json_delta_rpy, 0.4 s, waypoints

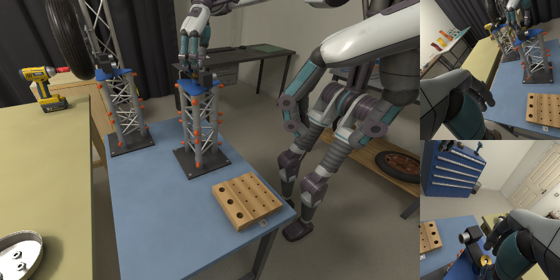R 604 -96 1102, 5 2 -100, 74 67 5, 29, tips 21 33 154, 34 82 155, 9 82 155. L 561 379 1134, 0 0 -100, -70 71 0, 48, tips 21 -24 153, 34 -92 155, 10 -93 155. Base. Camera 797 528 1283, -29 -75 -60, -93 36 -1

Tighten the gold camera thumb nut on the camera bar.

{"right": {"position": {"x": 1.1, "y": -0.3, "z": 0.7}, "rotation": {"roll": 0.9, "pitch": 0.4, "yaw": 33.2}, "thumb": {"thumb_x": 0.1, "thumb_y": -0.4, "thumb_z": 0.1}, "index": {"index_x": 0.0, "index_y": 0.1, "index_z": 0.0}, "middle": {"middle_x": 0.0, "middle_y": 0.1, "middle_z": 0.0}}, "left": {"position": {"x": 0.3, "y": 0.9, "z": -0.6}, "rotation": {"roll": 0.0, "pitch": 0.1, "yaw": 0.0}, "thumb": {"thumb_x": -0.2, "thumb_y": -0.1, "thumb_z": 0.0}}, "base": {"forward": 0.0, "left": 0.1, "turn_left": 0.0}}
